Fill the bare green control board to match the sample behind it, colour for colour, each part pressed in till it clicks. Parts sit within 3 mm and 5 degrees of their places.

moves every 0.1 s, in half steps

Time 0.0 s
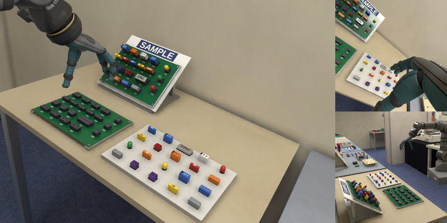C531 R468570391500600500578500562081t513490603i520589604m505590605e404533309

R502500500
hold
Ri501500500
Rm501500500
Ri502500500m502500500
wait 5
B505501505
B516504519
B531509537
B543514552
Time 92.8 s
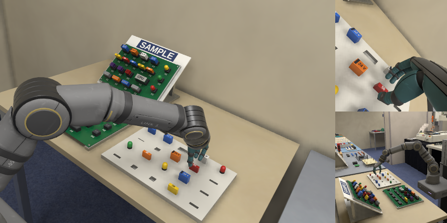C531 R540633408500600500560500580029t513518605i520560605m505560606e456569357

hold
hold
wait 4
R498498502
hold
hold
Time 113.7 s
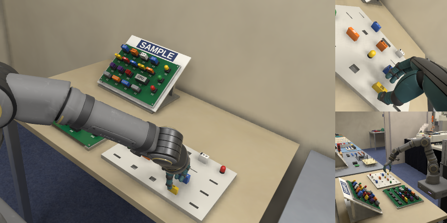C531 R524634385500600500559500581030t513518605i520561606m506560605e439560348

R500514502t500507500i500494500m500496501
R500528504
R500536502t500507500i500494500m500495500
R500534502t500506500i500493500m500494500
R500522500t500505500i500494500m500494500
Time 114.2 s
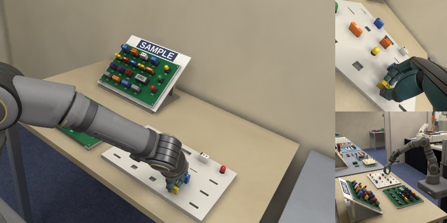C531 R524639386500600500559500581014t513527605i520552606m506554606e441561349

Rt500506500i500493500m500494500
Rt500506499i500493499m500494499
Rt500506499i500493499m500494499
Rt500502499i500498499m500498499
Rt501509497i498496498m500497498
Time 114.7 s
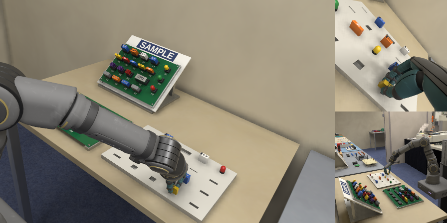C531 R524640386500600500559500581006t513529605i521547606m506548606e441561349

R500490500t502517494i498493497m499494497
R498478504t502522491i497490496m499491496
R487462524t502520492
R471454549i498489496
R452456581i498489496
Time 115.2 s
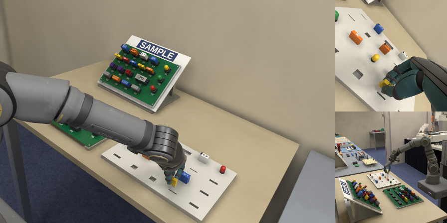C531 R521634390500600500559500581004t513531604i520547606m505548605e439560349

R438462603500502498500
R425472616
R419478622
R417484622502502500500
R413486622
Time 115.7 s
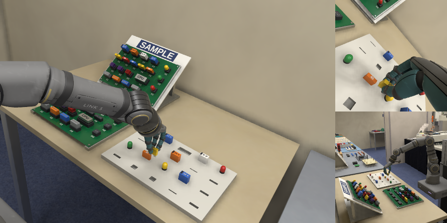C531 R507629413501600500560500580004t513531604i520547606m505548605e431558350

R409490620502502500500
R405492618
R403494614502502500500
R399496612502502500500
R398498608
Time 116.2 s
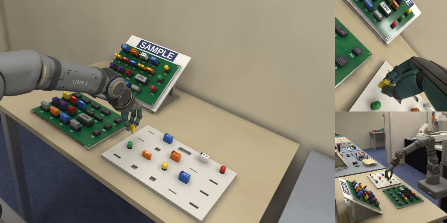C531 R488628436501600500561499579004t513531604i520547606m505548605e429558353

R394500606502502500500
R390504602
R388506597502504500500
R386508595
R386512591
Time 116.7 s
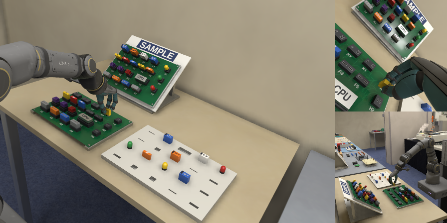C531 R466629456501600501562499578004t513531604i520547606m505548605e428560361

R398518580502502500500
R414522566
R443524543
R469522523e501510522
R488514510e506506510
